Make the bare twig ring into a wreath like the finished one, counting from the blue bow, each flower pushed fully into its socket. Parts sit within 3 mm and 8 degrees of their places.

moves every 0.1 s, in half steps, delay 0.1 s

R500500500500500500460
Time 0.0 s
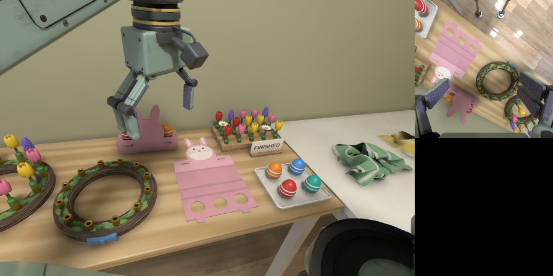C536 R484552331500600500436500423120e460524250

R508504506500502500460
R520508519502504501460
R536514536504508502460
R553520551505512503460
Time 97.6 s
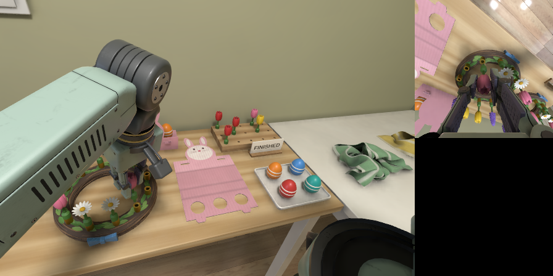C536 R467586324480597517435500424024e455547229

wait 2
R502508501
R501516503
R501522503
R499524502
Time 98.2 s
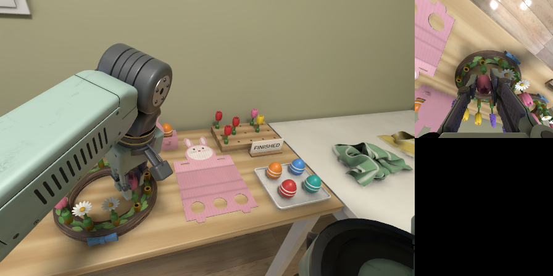C536 R467588325480597517435500424024e455548229

R500524500
R500522500
R500518500
R500514500
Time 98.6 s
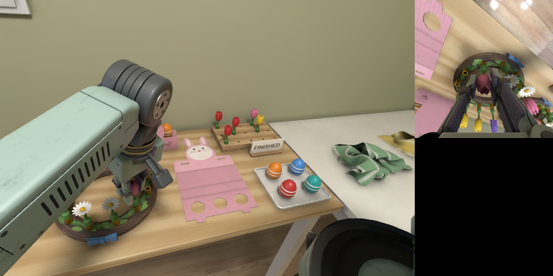C536 R467594325480597517435500424024e455550229

hold
hold
hold
R498504499498498499510
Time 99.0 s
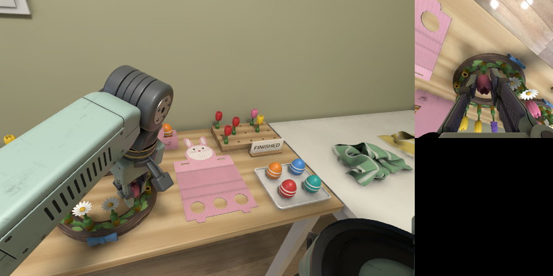C536 R467594325480596517435500424024e455551229

R498502499498498499509
R498500499
R500496500
R500494500
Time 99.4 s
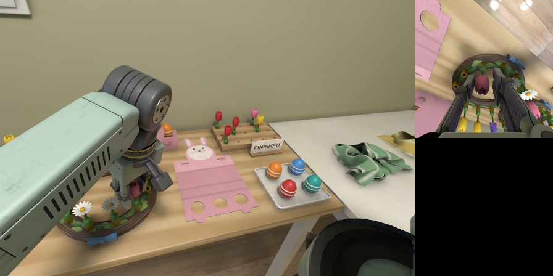C536 R467594325480597516436500423033e455550229

R500492500
R500476500
R502456501
R511434510500502500503
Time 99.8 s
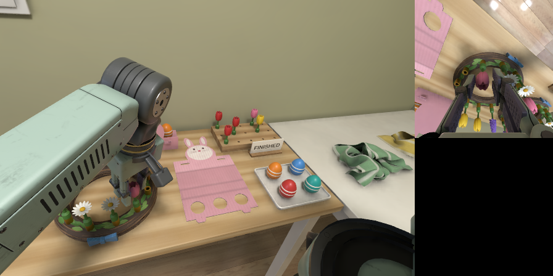C536 R467589325480597516436500423033e455548230

R522422522
R545434545500502500500
R564452565500504500500
R573472577500508500500
